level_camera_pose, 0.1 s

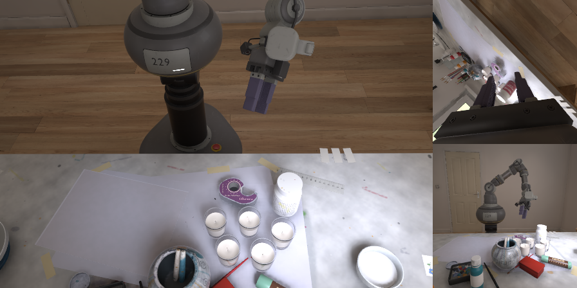R 66 519 546, -30 72 -63, 59 66 47, 42. Camera 637, -4 77 64, 100 5 0
R517630387470572437559566547042

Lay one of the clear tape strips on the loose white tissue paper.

R529637387473560425542578546036
